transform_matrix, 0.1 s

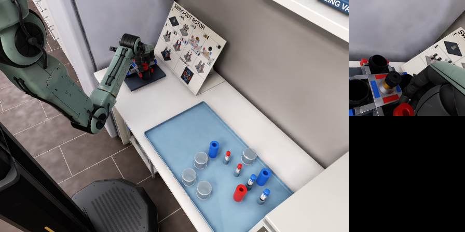R 542 328 105, 3 3 -100, 80 60 5, 28, tips 19 30 148, 31 77 150, 7 78 150, -14 51 67. Base. Camera 91 -565 949, 36 51 -79, 81 -59 -2
matrix: -0.596 0.802 0.032 0.542 0.803 0.595 0.034 0.328 0.009 0.046 -0.999 0.105; gripper: 0.028; thumb: 0.019 0.030 0.148; index: 0.031 0.077 0.150; middle: 0.007 0.078 0.150; ring: -0.014 0.051 0.067
base: 0.000 0.000 0.000

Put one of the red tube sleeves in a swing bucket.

matrix: -0.596 0.802 0.031 0.542 0.803 0.595 0.034 0.328 0.009 0.046 -0.999 0.105; gripper: 0.013; thumb: 0.020 0.037 0.148; index: 0.030 0.074 0.149; middle: 0.007 0.075 0.149; ring: -0.014 0.052 0.067
